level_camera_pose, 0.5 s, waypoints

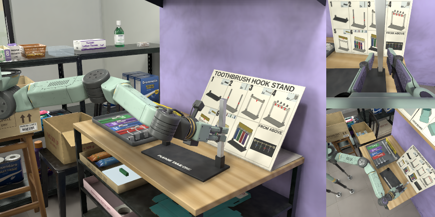R 169 373 954, 68 34 65, 69 0 -73, 34. Base. Camera 1350, 0 29 96, 100 0 0
R542593488568534565569500427034 B500500500

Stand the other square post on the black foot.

R531589490563542565574493433034
